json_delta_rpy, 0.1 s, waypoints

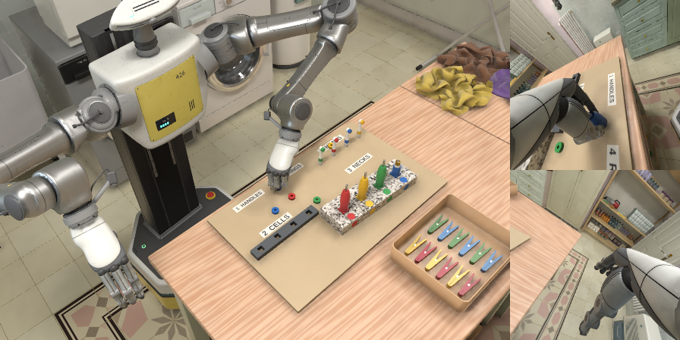R 553 -454 249, 0 0 -100, 98 -17 0, 104, tips 9 -10 133, 25 112 135, 7 113 135, -11 113 131. L 490 72 39, 0 0 -100, -37 93 0, 11, tips 15 -30 134, 17 -68 135, 7 -47 77, -11 -44 69. Base. Camera 1128 -572 1076, -51 45 -73, 70 71 -6

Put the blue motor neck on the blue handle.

{"right": {"position": {"x": -0.4, "y": 0.1, "z": 0.0}}, "left": {"position": {"x": 21.2, "y": 21.2, "z": 30.0}, "rotation": {"roll": 0.1, "pitch": -0.5, "yaw": 12.2}, "grip": 0.00, "thumb": {"thumb_x": 0.8, "thumb_y": -14.0, "thumb_z": -3.7}, "index": {"index_x": 1.5, "index_y": 11.9, "index_z": -3.3}, "middle": {"middle_x": 0.0, "middle_y": 0.0, "middle_z": -3.0}, "ring": {"ring_x": 0.0, "ring_y": 0.0, "ring_z": -3.0}}, "base": {"forward": 0.0, "left": 0.3, "turn_left": 0.0}}
